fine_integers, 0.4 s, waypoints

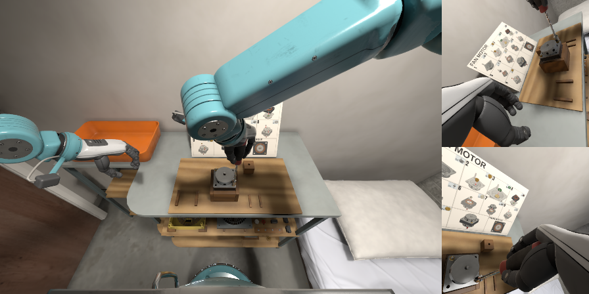R 398 -47 264, -4 -2 -100, 72 -70 -2, 18, tips 16 29 124, 23 62 125, 7 62 124. L 398 287 202, -1 -1 -100, -76 65 0, 31, tips 15 -24 124, 24 -70 125, 6 -70 125. Base. Head 0 47. Camera 143 0 575, 68 0 -73, 0 -100 0
39759,-4681,26440,-28943,-12189,655,1766,1559,2907,12389,2346,6164,12533,650,6181,12373,39812,28694,20160,13192,-28399,47,3105,1528,-2362,12412,2412,-6957,12529,595,-6976,12522,0,0,0,-3,8228

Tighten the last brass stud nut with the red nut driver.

39914,-4658,26420,-20813,-23763,634,218,1739,4337,11982,2210,5474,12334,609,5629,12159,39812,28673,20183,13196,-28402,35,3066,1455,-2352,12413,2409,-6963,12527,593,-6982,12519,-8,0,-1,19,8241
